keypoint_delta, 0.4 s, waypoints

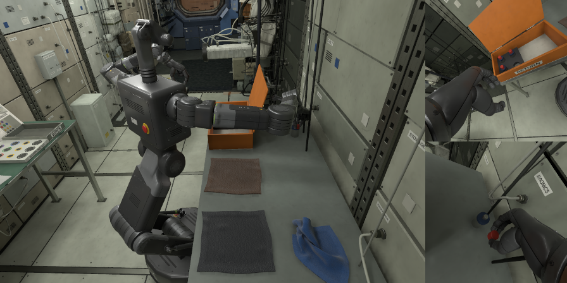R 402 690 1164, 4 100 -4, 71 0 70, 16, tips 15 29 124, 23 61 125, 6 60 125, -11 43 56, -22 42 51. L -231 506 1436, -1 100 0, -99 -1 -15, 41, tips 15 -19 124, 24 -75 125, 6 -75 125, -10 -40 66, -22 -39 59. Base. Camera 797, -4 55 84, 100 7 0

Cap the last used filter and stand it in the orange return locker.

R508492539510500510489500490t501520494i498490497m500491496r500500500l501500501 L500500500496500500504500501t500501500i500500500r500500500l501500500 B500500500
